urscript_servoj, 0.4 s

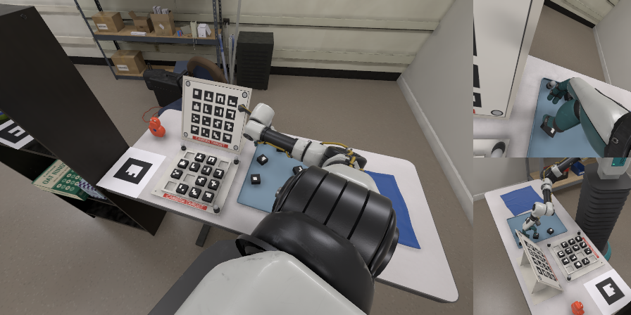R joints -8 55 90 29 -78 94, 349 -599 89, 7 21 -98, 4 -98 -20, 32, tips 15 24 124, 24 70 125, 6 70 125, -10 40 66, -22 39 59. Torso joints 415. Base. Head -50 51. Camera 41 -65 732, 40 -48 -78, -77 -64 0
servoj([-0.1344, 0.9609, 1.5683, 0.5083, -1.3588, 1.6394])
rq_move(171)
set_thumb([0.015, 0.024, 0.124])
set_index([0.024, 0.070, 0.125])
set_middle([0.006, 0.070, 0.125])
set_ring([-0.010, 0.040, 0.066])
set_little([-0.022, 0.039, 0.059])
set_torso([0.415])
set_base([0.000, 0.000, 0.0000])
set_head([-0.8738, 0.8914])

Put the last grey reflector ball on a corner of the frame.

servoj([-0.1624, 1.0062, 1.3552, 0.4802, -0.9138, 1.0920])
set_index([0.024, 0.071, 0.125])
set_little([-0.021, 0.039, 0.059])
set_base([0.000, 0.000, 0.0001])
